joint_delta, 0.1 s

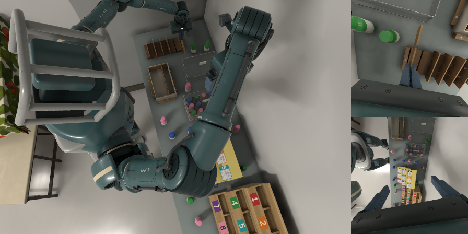R joints 152 20 -125 74 146 -102 125, 426 -136 1399, -1 0 -100, 99 10 -1, 110. L joints 82 41 -115 59 -79 61 -85, 552 358 881, 0 0 -100, -98 21 0, 2. Torso joints 501. Base. Camera 171 -325 1973, 12 25 -96, 89 -46 0

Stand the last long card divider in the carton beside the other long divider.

R500502499505499504501500 L559550461651467494599498 T502 B500500500
